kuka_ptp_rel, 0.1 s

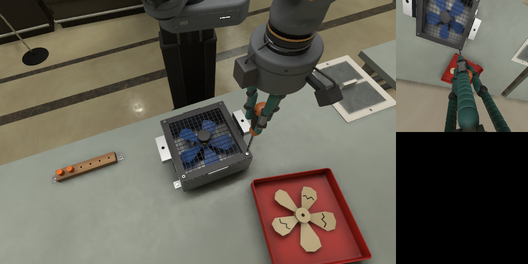R joints 29 -54 30 82 -23 80 108, 562 91 279, 0 0 -100, -96 28 0, 31. Torso joints 870. Base. Camera 807 -64 687, -50 4 -86, 15 99 -4

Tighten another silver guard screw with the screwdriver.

PTP_REL {A1 0.14, A2 0.93, A3 -0.04, A4 -0.86, A5 -0.31, A6 0.98, A7 -13.16}
GRIP(21.4)
